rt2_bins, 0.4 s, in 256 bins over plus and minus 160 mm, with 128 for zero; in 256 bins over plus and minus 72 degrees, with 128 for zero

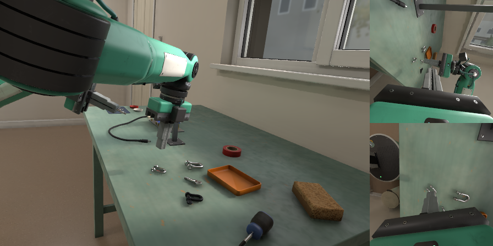R 693 -223 76, -12 10 -99, 99 10 -11, 0. L 611 -97 153, 66 -66 -36, 25 -25 93, 2. Camera 356 -724 301, 61 75 -26, 78 -62 8

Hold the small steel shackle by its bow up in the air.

0 128 113 101 119 117 173 160 120 135 132 128 128 128 255
